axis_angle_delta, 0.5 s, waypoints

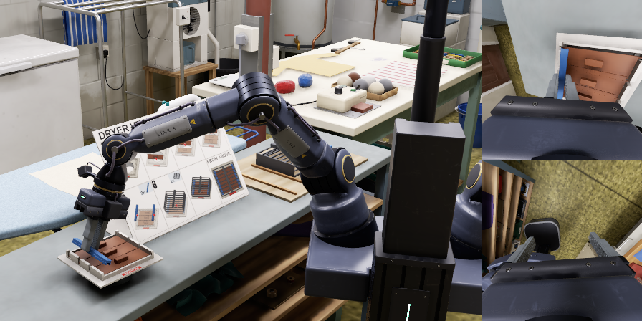R 431 -304 1115, 0 0 -100, 0 -100 0, 110. L -269 698 951, -33 24 -91, 74 -53 -40, 12. Base. Camera -1488 173 1690, 91 15 -38, 17 -99 2

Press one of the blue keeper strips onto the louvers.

right position: 0.0 0.0 0.0
left position: -1.1 0.9 -0.5; rotation: 0.51 0.58 0.63 1.5; gripper: 0.0
base: 0.0 0.0 0.0
